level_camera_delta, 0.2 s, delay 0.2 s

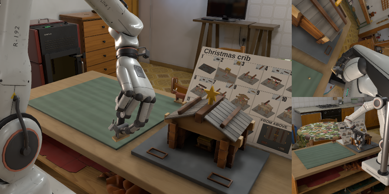R -59 394 709, -39 91 -13, 65 18 -74, 10, tips 22 52 176, 33 84 177, 9 82 178, -14 60 80, -31 59 72. Base. Camera 502, 0 39 92, 100 -1 0

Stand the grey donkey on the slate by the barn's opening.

R556500463501534499490t501508498i499497499m500495498r500500500l501500500 B500500500
